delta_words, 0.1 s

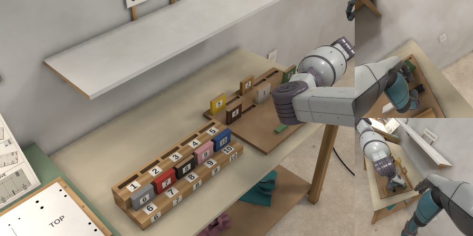R 740 743 1473, 0 100 0, -99 0 13, 119, tips 21 -14 152, 30 130 154, 6 130 155. L 522 1015 1401, 0 100 0, 67 0 -74, 16, tips 24 -33 133, 26 -84 135, 9 -54 92. Base. Camera 1824, -4 64 77, 100 7 0

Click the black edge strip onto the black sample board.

R right 0t500500500i500500500 L down 3 tipaway 0 close 1t500500500i500499500m500500500
